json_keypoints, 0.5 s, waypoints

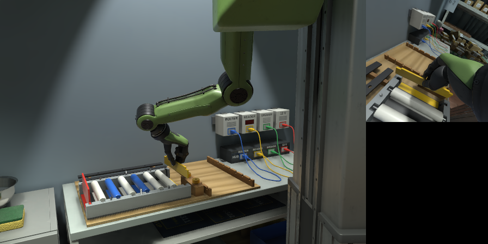R 232 -455 105, 2 -21 -98, -87 -48 8, 0, tips 15 40 124, 24 55 125, 7 55 125, -10 44 55. Base. Camera 182 591 437, 2 -98 -18, -100 -1 -3
{"arm": {"points": [228.7, -430.0, 222.6, 240.4, -450.3, 104.5, 222.7, -460.0, 106.1], "thumb": [15.3, 39.6, 124.3], "index": [23.8, 55.0, 125.5], "middle": [6.7, 54.8, 125.0], "ring": [-10.0, 43.6, 55.3]}, "base": [0.0, 0.0, 0.000]}

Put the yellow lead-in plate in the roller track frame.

{"arm": {"points": [235.9, -421.4, 217.8, 243.8, -440.4, 99.1, 225.8, -448.9, 101.0], "thumb": [17.0, 52.9, 119.4], "index": [22.0, 48.9, 122.9], "middle": [6.1, 48.6, 122.0], "ring": [-10.0, 43.7, 55.3]}, "base": [-0.1, 0.0, 0.000]}
